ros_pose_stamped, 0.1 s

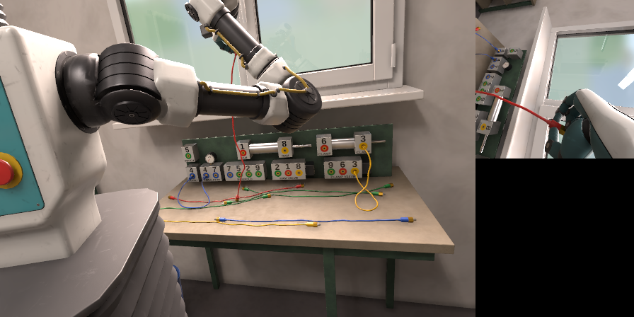R 447 -393 537, 51 -54 -67, 77 63 7, 1, tips 18 35 105, 19 56 107, 6 46 62, -10 43 56, -22 42 51. Base. Camera -434 -326 478, 96 -1 -29, -6 -99 -14
pose: {position: {x: 0.4467, y: -0.3925, z: 0.5372}, orientation: {x: 0.404, y: 0.820, z: -0.142, w: 0.380}}
gripper: {position: 0.0011}
thumb: {thumb_x: 0.0179, thumb_y: 0.0349, thumb_z: 0.1054}
index: {index_x: 0.0190, index_y: 0.0564, index_z: 0.1075}
middle: {middle_x: 0.0064, middle_y: 0.0457, middle_z: 0.0624}
ring: {ring_x: -0.0098, ring_y: 0.0433, ring_z: 0.0558}
little: {little_x: -0.0217, little_y: 0.0417, little_z: 0.0509}
base: {forward: 0.0000, left: 0.0000, turn_left: 0.000}

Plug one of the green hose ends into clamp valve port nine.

pose: {position: {x: 0.4358, y: -0.4400, z: 0.5023}, orientation: {x: 0.430, y: 0.835, z: -0.190, w: 0.284}}
gripper: {position: 0.0000}
thumb: {thumb_x: 0.0210, thumb_y: 0.0544, thumb_z: 0.0936}
index: {index_x: 0.0229, index_y: 0.0364, index_z: 0.0926}
middle: {middle_x: 0.0064, middle_y: 0.0457, middle_z: 0.0625}
ring: {ring_x: -0.0099, ring_y: 0.0434, ring_z: 0.0557}
little: {little_x: -0.0212, little_y: 0.0417, little_z: 0.0510}
base: {forward: -0.0001, left: 0.0001, turn_left: 0.000}
